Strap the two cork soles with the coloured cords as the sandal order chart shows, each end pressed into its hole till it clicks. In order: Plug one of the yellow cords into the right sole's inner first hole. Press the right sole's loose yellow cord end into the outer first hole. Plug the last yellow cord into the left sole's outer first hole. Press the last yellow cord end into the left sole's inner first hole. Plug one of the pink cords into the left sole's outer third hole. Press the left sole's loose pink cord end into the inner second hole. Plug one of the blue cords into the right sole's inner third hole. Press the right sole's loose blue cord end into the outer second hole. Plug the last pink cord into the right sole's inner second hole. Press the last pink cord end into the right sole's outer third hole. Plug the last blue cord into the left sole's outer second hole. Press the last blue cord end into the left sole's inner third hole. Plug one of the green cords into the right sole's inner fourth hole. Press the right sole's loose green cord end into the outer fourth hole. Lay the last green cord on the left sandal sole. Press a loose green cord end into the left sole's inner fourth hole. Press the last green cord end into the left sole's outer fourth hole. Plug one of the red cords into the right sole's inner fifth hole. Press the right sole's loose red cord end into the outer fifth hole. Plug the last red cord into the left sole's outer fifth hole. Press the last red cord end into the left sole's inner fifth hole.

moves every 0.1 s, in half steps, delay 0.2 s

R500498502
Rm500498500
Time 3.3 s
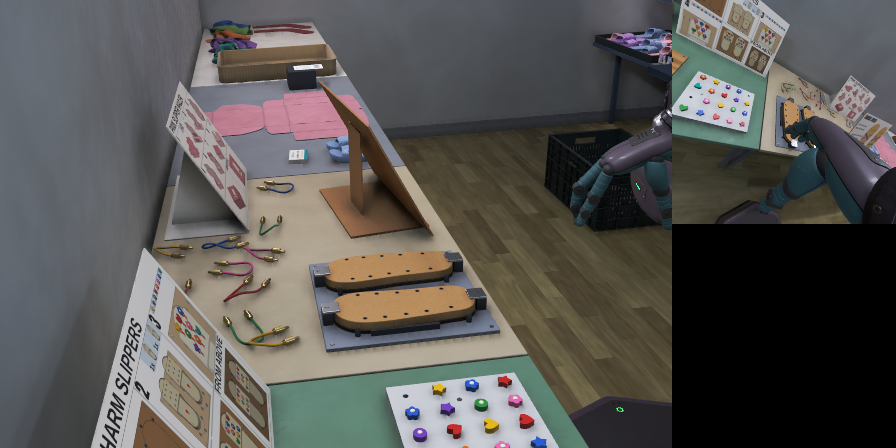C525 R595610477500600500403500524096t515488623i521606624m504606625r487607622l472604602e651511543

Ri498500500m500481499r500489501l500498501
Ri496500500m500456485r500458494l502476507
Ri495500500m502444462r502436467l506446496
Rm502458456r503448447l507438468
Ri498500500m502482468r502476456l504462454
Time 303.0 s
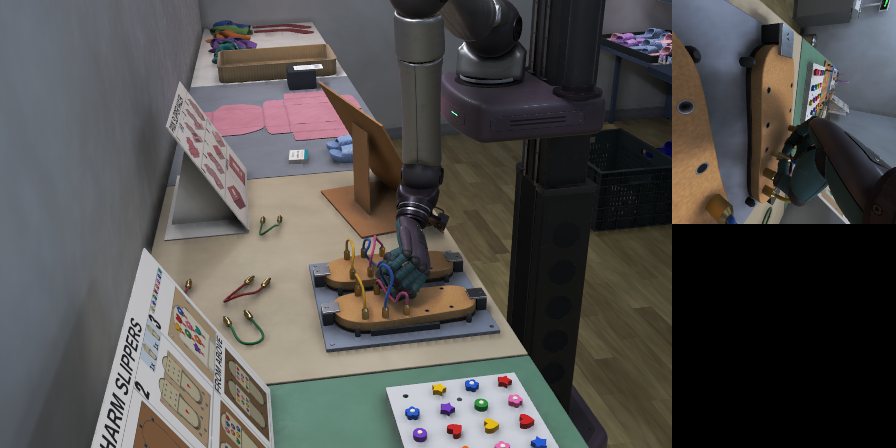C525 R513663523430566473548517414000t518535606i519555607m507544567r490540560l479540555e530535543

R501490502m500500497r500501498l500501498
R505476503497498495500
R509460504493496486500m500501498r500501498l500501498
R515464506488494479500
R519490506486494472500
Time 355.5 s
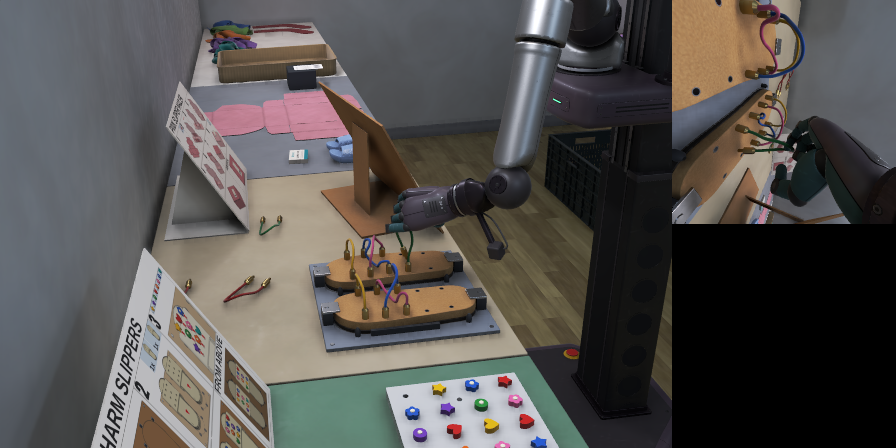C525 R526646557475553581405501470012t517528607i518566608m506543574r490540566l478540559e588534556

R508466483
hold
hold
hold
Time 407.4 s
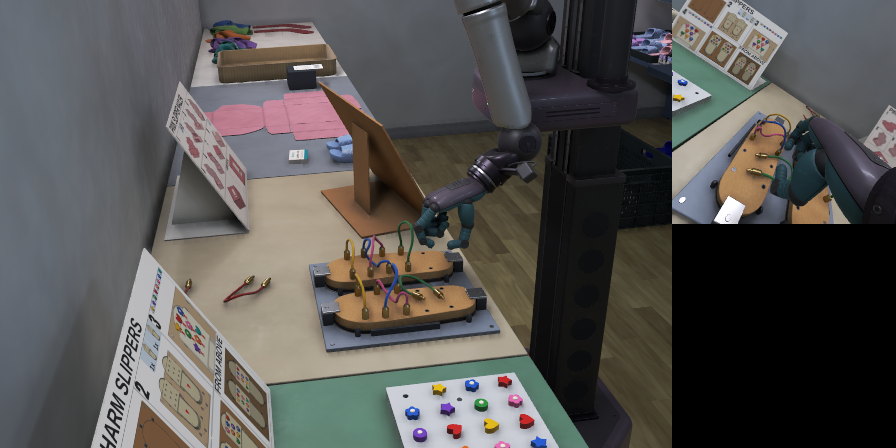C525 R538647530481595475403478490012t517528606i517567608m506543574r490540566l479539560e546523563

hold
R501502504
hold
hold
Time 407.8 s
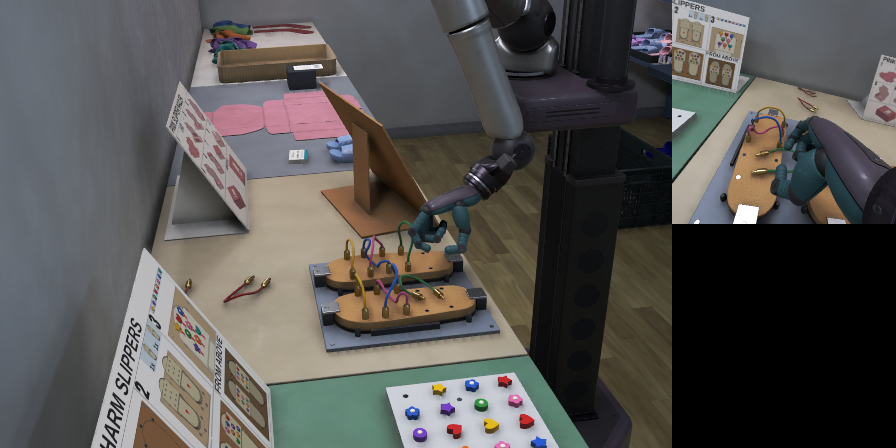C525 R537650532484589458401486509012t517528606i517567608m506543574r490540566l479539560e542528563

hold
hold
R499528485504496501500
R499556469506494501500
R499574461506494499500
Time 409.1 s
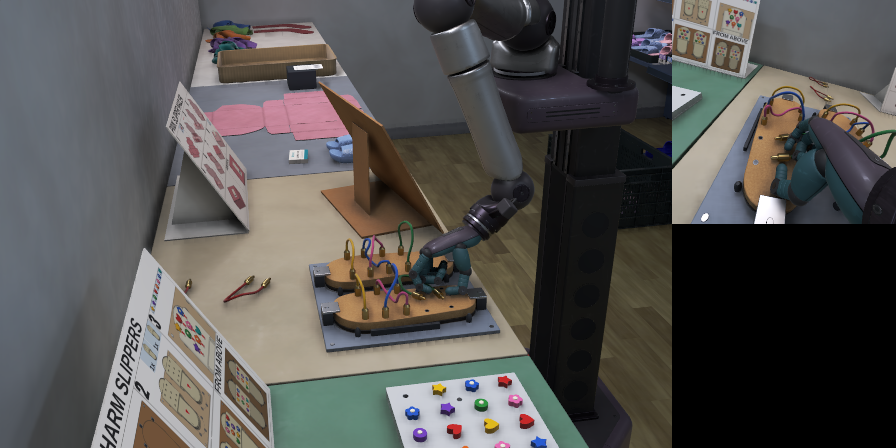C525 R537667525485590460401486506012t518528605i517567608m506543574r490540566l479539560e542544556

Rt500503501i501495500
hold
Ri501495500
Rt499503501i500495500
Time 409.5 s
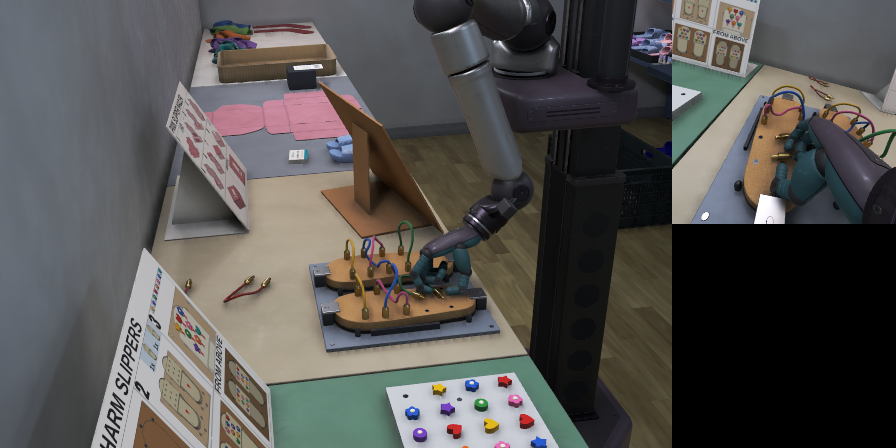C525 R537667525486591460401487506009t518529605i518563608m506543574r490540566l479539560e542544557

Ri500495500
Rt499503501i500495500
Rt500498501i501494500
Rt500502500i501497498
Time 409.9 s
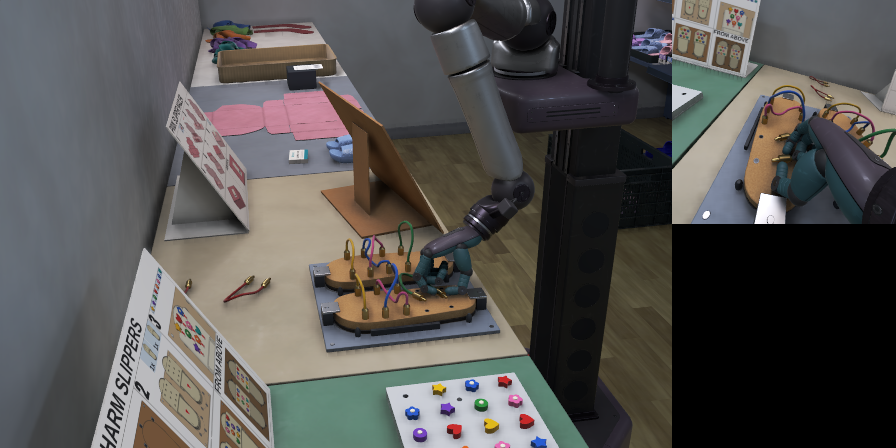C525 R537667525486591460401487506005t518531606i518558609m506543574r490540566l479539560e542544556

Rt501509497i502492494m500500498r500500498l500500498
Rt501516494i502488491m500500497r500500497l501500497
Rt501515493i502487492m500500497
Rt501516493i502486492m500500497r500500497l501501497
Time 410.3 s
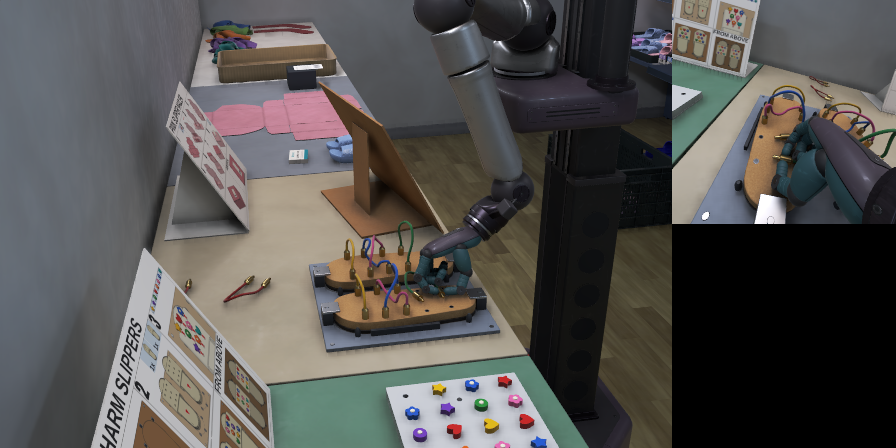C525 R537668525486591460401487506001t519533605i520555607m506544572r490540564l479539558e542545556

Rt501516492i501485491m500500497r500500497
Rm500500497l500500498
Rm500500497r500500497l500500498
hold
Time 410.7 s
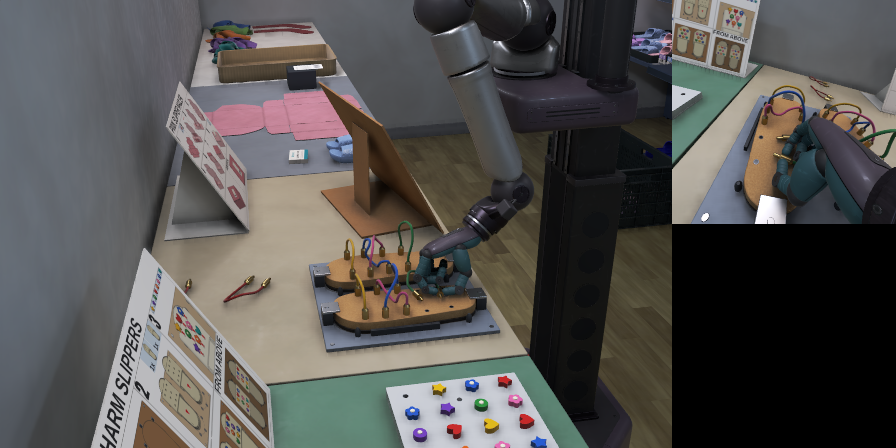C525 R537668525485591460401486506000t519535606i519555607m506544569r490540561l479540555e542545556

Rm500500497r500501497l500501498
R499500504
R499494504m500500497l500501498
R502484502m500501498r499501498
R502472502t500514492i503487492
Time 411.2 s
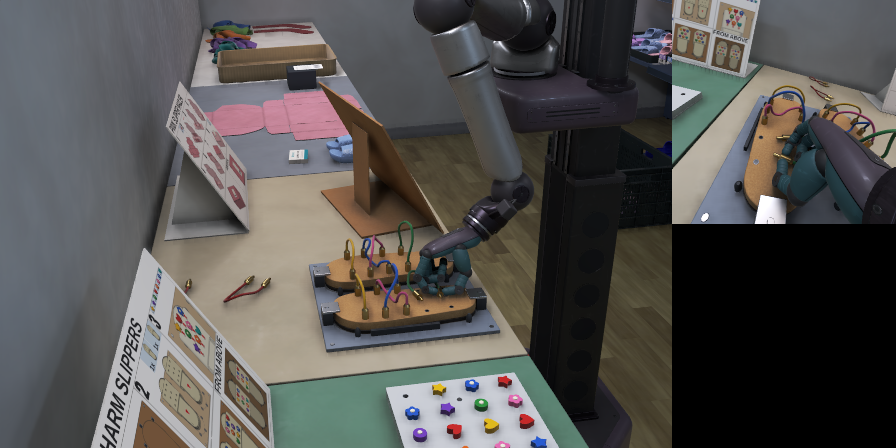C525 R537667525485591460401486506000t519535606i519555607m506544565r490541558l479541553e542545556

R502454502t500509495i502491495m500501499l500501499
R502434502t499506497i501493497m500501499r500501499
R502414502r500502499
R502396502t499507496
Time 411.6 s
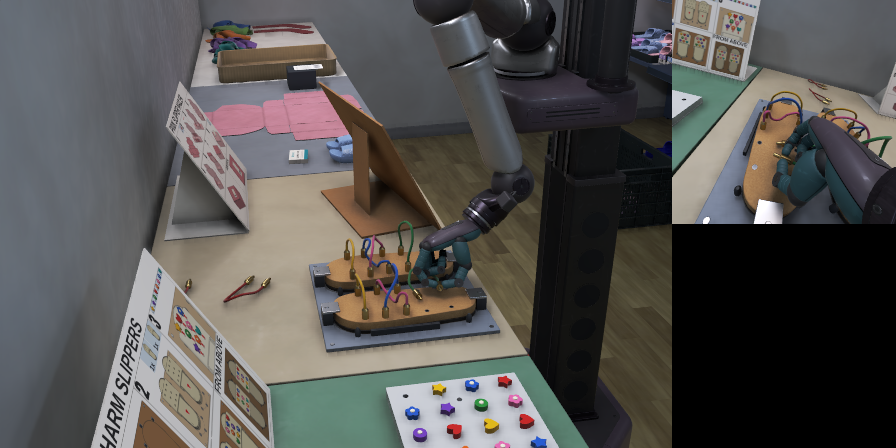C525 R537661525485591460401486506001t519535606i519555608m506545563r490542556l478542551e542538558

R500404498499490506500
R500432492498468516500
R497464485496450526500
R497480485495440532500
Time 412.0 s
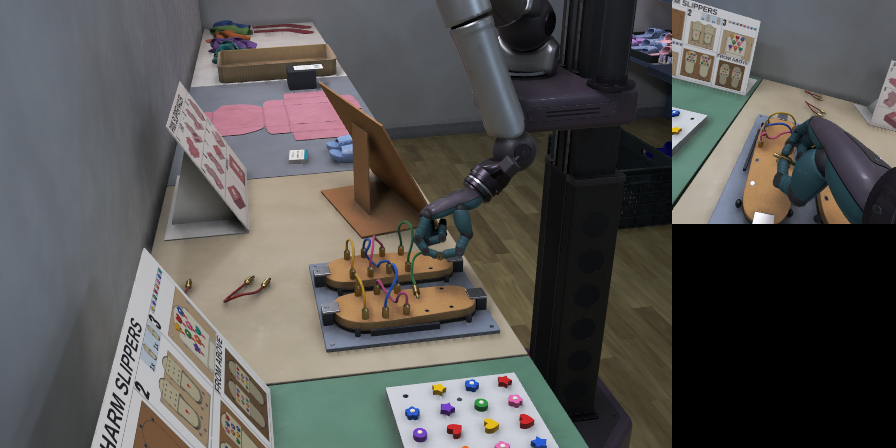C525 R537646524485590459401483500001t518535606i519555608m506545562r490543555l478542551e544524564

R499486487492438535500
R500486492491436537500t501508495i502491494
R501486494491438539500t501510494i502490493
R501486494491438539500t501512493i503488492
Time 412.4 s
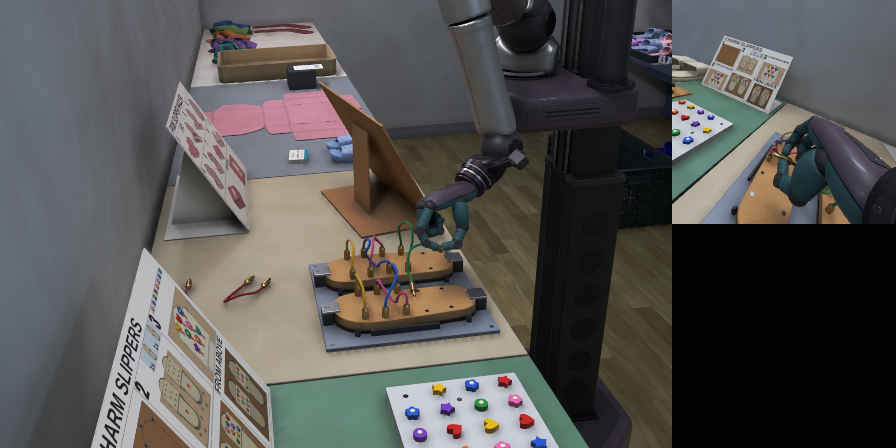C525 R536643521484585451412464467001t518535606i519555608m506545562r490543555l478542551e545525563

R501488496493440541500t501513492i503487492
R501486496492442543500t501515491i503485491
R502486500492444545500t501516490i503485490
R502486500491446547500
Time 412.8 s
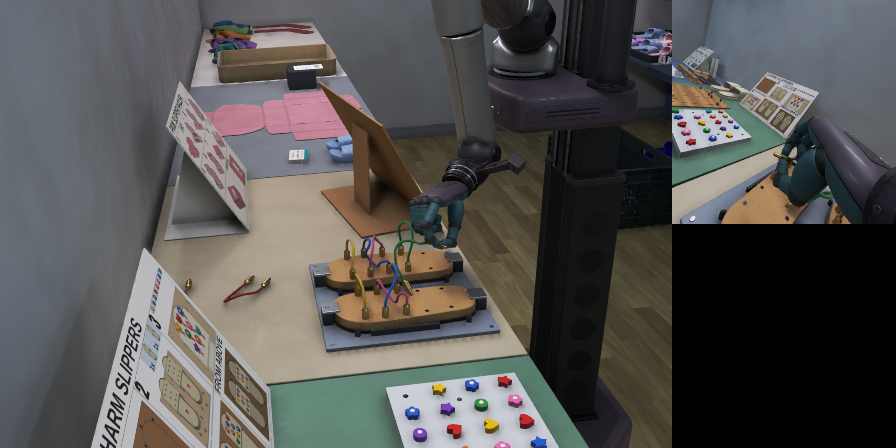C525 R536640519483579441440445442001t518535606i519555608m506545562r490543555l478542551e545530560

R503486503493446550500
R503486503494448552500
R503484505498452553500
R505484507500456555500
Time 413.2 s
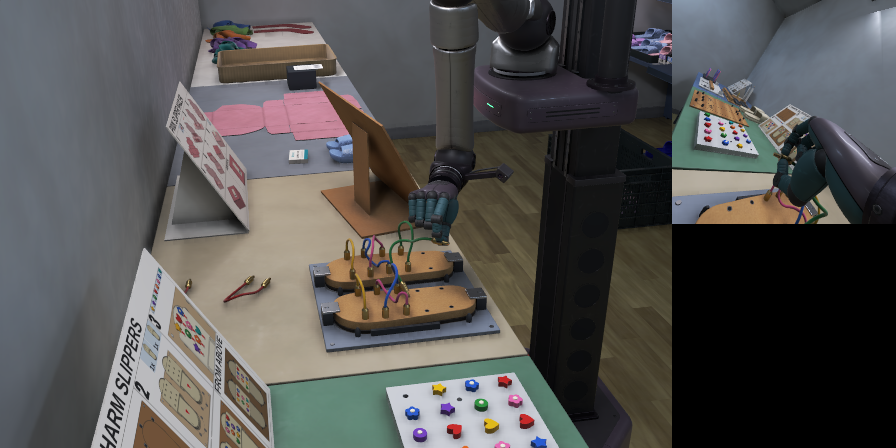C525 R536638519482573434473431432000t518535606i519555608m506545562r490543555l478542551e546534557

R504482509505458559500
R505482513508462561500
R507478514517468561500t501514491i502486491
R508478518523474561500t500509494i501490494e575466476
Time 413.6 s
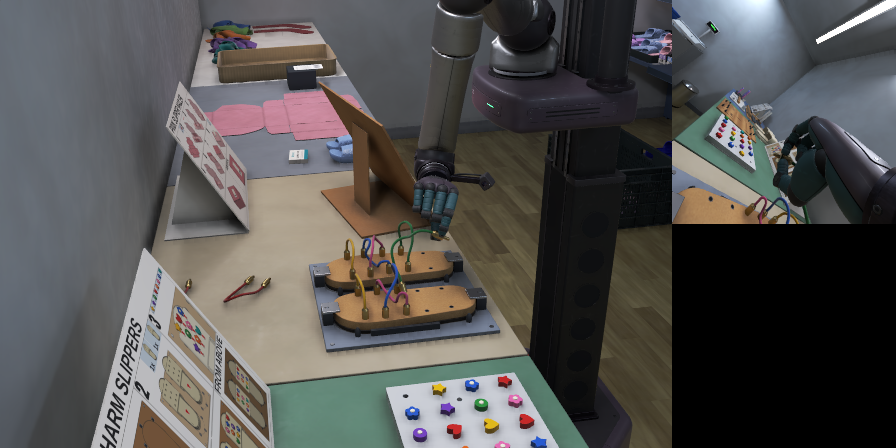C525 R536635520476566429520432430000t518535606i519555608m506545562r490543555l478542551e552536553

R512476521532478559500t500506496i500493496
R513476525540484556500i501493496
R517476533548488550500
R521476542555490546500t501508495i502491495
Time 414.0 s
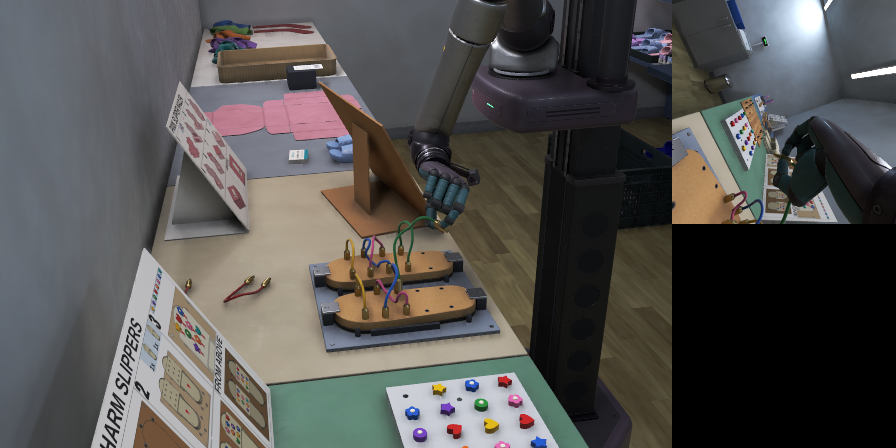C525 R537632523462567436550456425001t518535606i518555608m506545562r490543555l478542551e566529549

R535486545553492537500t500510494i502490494
R554502543545494527500t501512493i503488493e610446519
R556514533529498515500t501513492i503487492e584474509
R538512521517500508500t501515491i503485491
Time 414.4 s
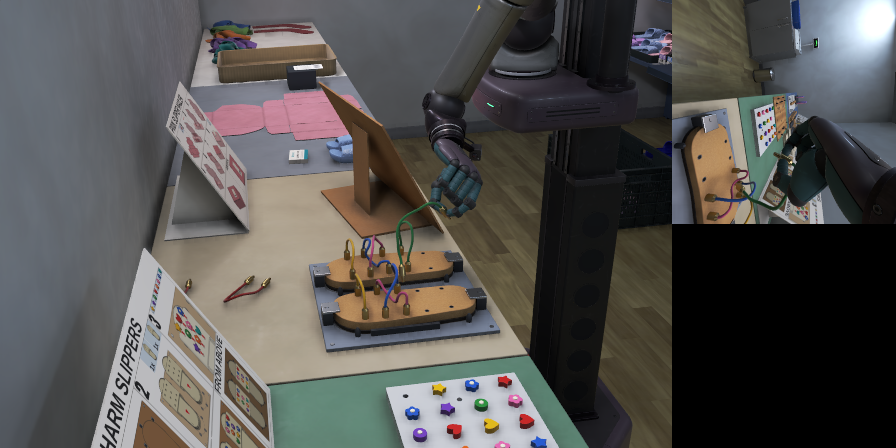C525 R540629530450572452560489421001t518535606i519555608m506545562r490543555l478542551e580517552

Rt500511493i502489493
Rt500507496i501493496
R502500502
hold
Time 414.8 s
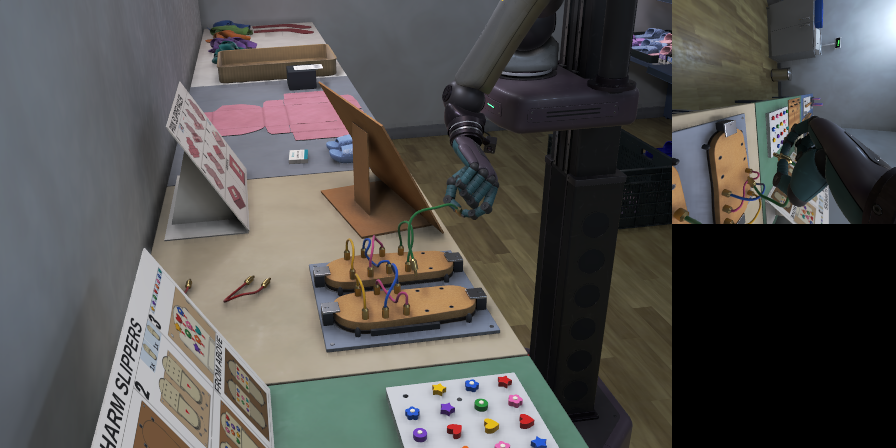C525 R546631533447574459561500420000t518535606i523555609m506545562r490543555l478542551e591514553

hold
hold
hold
hold
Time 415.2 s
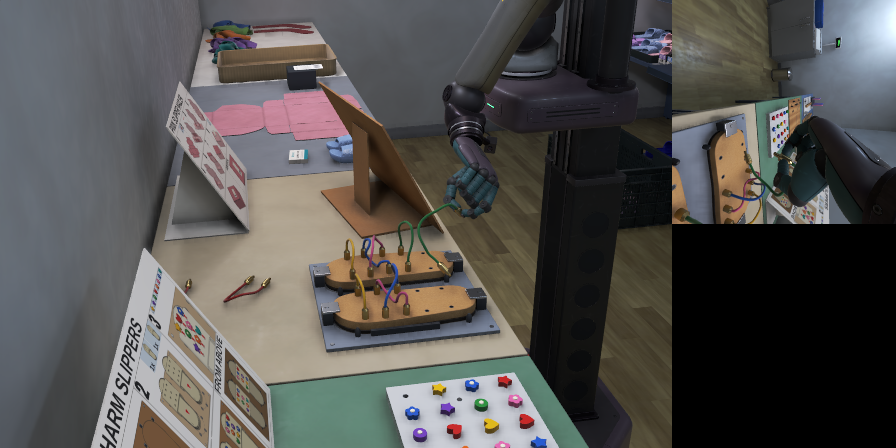C525 R546631533447574460561500420001t517535606i518556609m506545562r490543555l478542551e591514553

hold
hold
hold
hold
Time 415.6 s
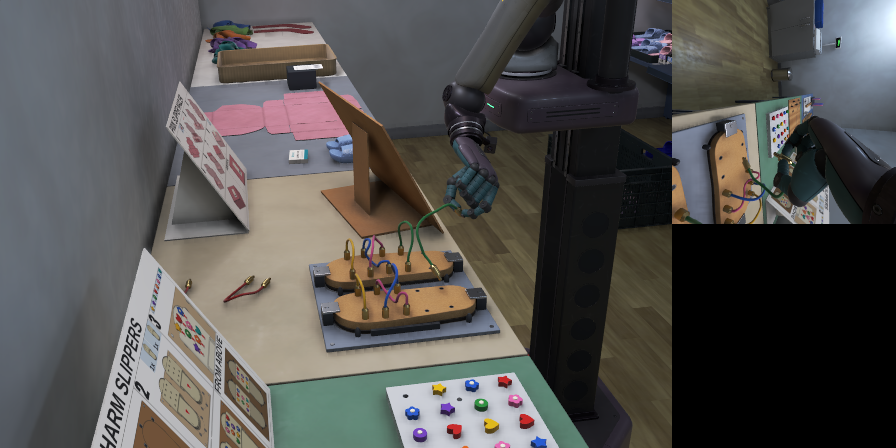C525 R546631533447574460561500420001t517535606i518556609m506545562r490543555l478542551e591514553

hold
hold
hold
hold
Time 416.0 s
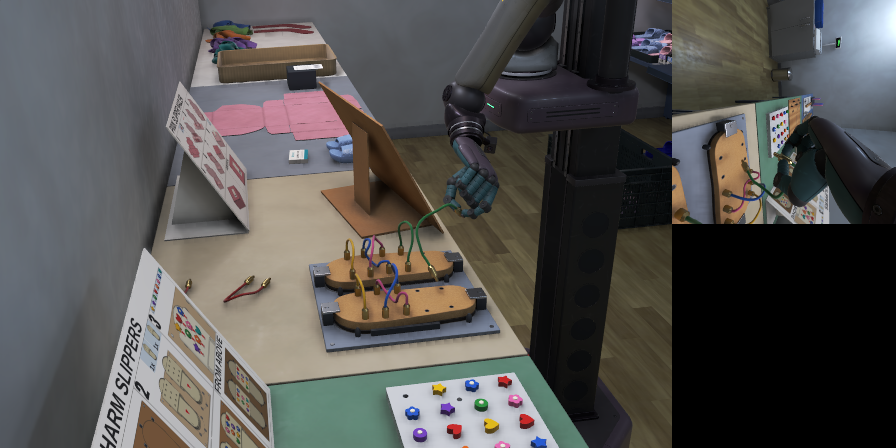C525 R546631533447574460561500420001t517535606i518556609m506545562r490543555l478542551e591514553

hold
R502506492
R502516482
R502524474
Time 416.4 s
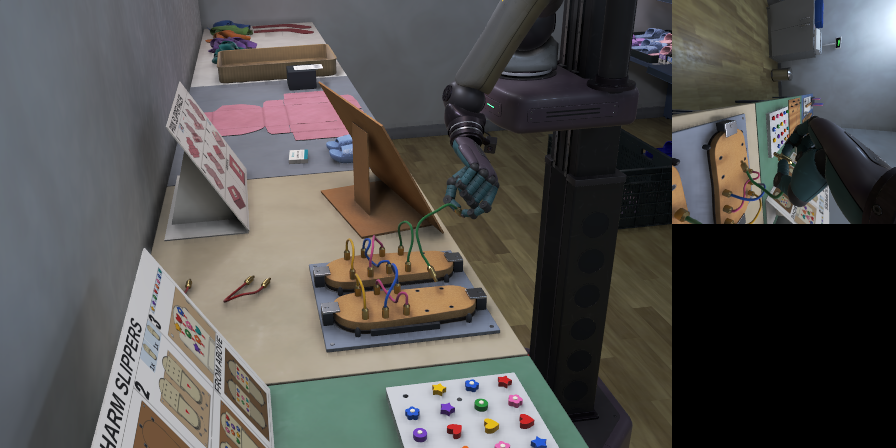C525 R546631533447574460561500420001t517535606i518556609m506545562r490543555l478542551e591514553

R501528476
R502520484
hold
R500502500
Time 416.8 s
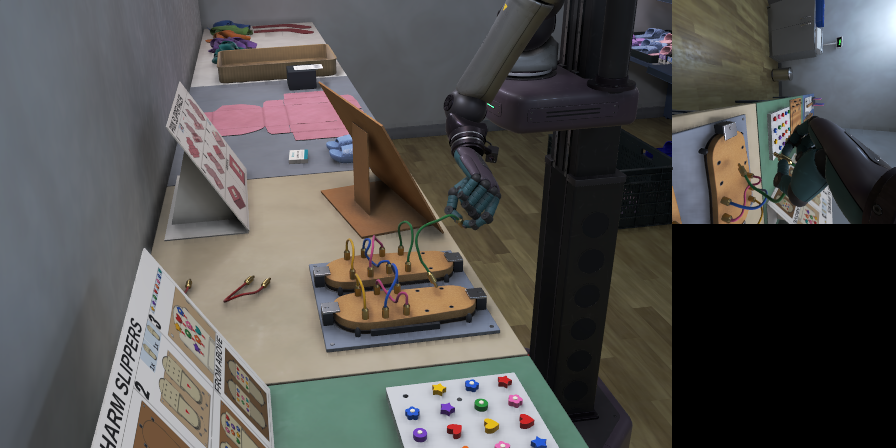C525 R546635529447574460561500421001t517535606i518556609m506545562r490543555l478542551e591517551

hold
hold
hold
hold
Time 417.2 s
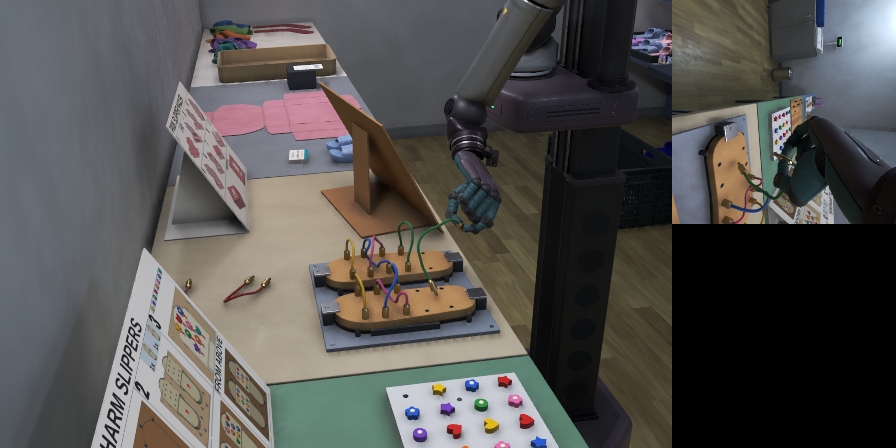C525 R546636528447574460561500420001t517535606i518556609m506545562r490543555l478542551e591519550

hold
hold
hold
R502500492
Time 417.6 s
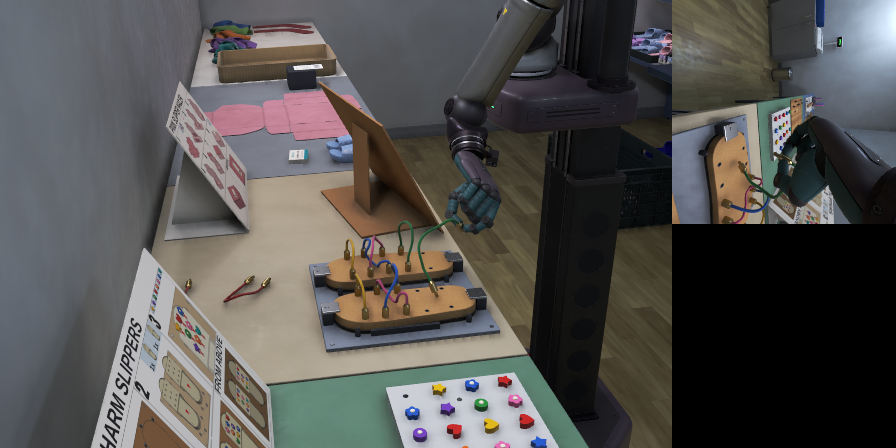C525 R546636528447574460561500420001t517535606i518556609m506545562r490543555l478542551e591519550

R502504484
R500514482498500502500
R498526489497502503500
R492544506494504507500
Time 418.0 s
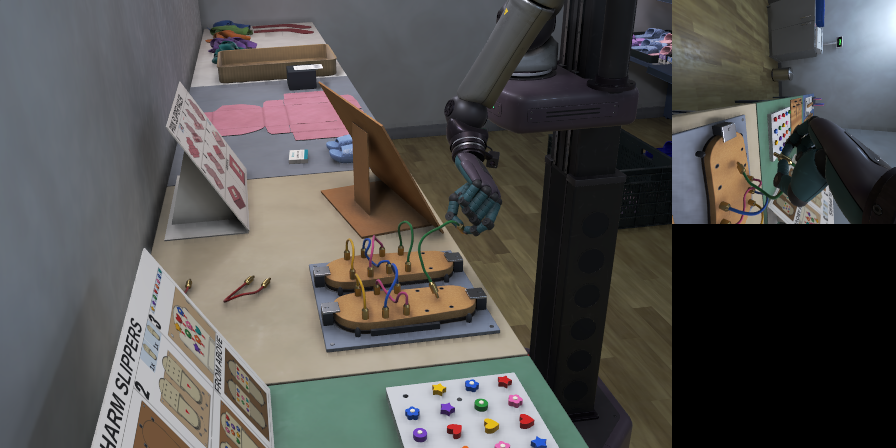C525 R546637526447574459561500421001t517535606i518556609m506545562r490543555l478542551e592519550

R483558521491506512500e489588457
R470572532488508516500e476612451
R457576533488508518500e465626457
R441576523488508516500e454620467
